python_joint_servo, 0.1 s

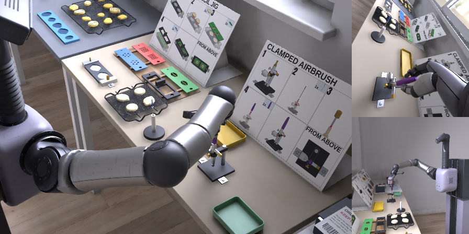R joints 144 60 35 100 -56 -47 -21, 514 -221 155, -1 -2 -100, 75 66 -2, 16, tips 11 25 104, 20 54 105, 4 54 105, -8 35 50. Torso joints 663. Base. Camera -240 -892 972, 53 59 -61, 74 -68 -1
arm.servo_j([2.513, 1.052, 0.612, 1.750, -0.971, -0.823, -0.363])
arm.gripper.move(0.016)
arm.move_thumb(0.011, 0.025, 0.104)
arm.move_index(0.020, 0.054, 0.105)
arm.move_middle(0.004, 0.054, 0.105)
arm.move_ring(-0.008, 0.035, 0.050)
torso.move(0.663)
base.move(0.000, 0.000, 0.000)

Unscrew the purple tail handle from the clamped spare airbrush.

arm.servo_j([2.790, 0.747, 0.215, 1.939, -1.193, -0.514, 0.471])
arm.gripper.move(0.015)
arm.move_thumb(0.011, 0.026, 0.104)
arm.move_index(0.020, 0.053, 0.105)
arm.move_ring(-0.008, 0.034, 0.051)
